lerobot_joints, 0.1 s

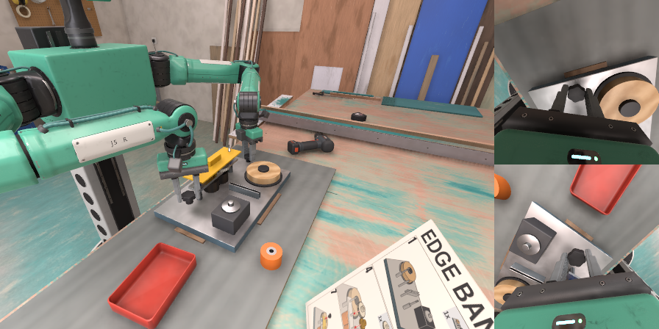R joints 90 37 -92 112 89 -89 -61, 519 -125 931, 0 0 -100, -69 -72 0, 34. L joints 80 54 -89 118 -99 87 128, 502 237 869, 0 0 -100, 89 -45 0, 34. Torso joints 589. Base. Camera 891 -487 1317, -41 75 -51, 88 48 -1
{"right_j1.pos": 90.3, "right_j2.pos": 37.4, "right_j3.pos": -91.5, "right_j4.pos": 112.4, "right_j5.pos": 89.4, "right_j6.pos": -88.7, "right_j7.pos": -61.0, "right_grip.pos": 31, "left_j1.pos": 80.2, "left_j2.pos": 53.6, "left_j3.pos": -89.3, "left_j4.pos": 117.6, "left_j5.pos": -98.9, "left_j6.pos": 86.5, "left_j7.pos": 127.6, "left_grip.pos": 31, "t1.pos": 589.2, "forward.pos": 0.0, "left.pos": 0.0, "turn_left.pos": 0.0}

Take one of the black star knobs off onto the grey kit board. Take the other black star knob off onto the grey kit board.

{"right_j1.pos": 88.3, "right_j2.pos": 37.6, "right_j3.pos": -92.8, "right_j4.pos": 112.2, "right_j5.pos": 86.7, "right_j6.pos": -87.2, "right_j7.pos": -37.3, "right_grip.pos": 0, "left_j1.pos": 79.9, "left_j2.pos": 53.6, "left_j3.pos": -89.4, "left_j4.pos": 117.7, "left_j5.pos": -99.2, "left_j6.pos": 86.2, "left_j7.pos": 127.6, "left_grip.pos": 0, "t1.pos": 588.3, "forward.pos": 0.0, "left.pos": 0.0, "turn_left.pos": 0.0}
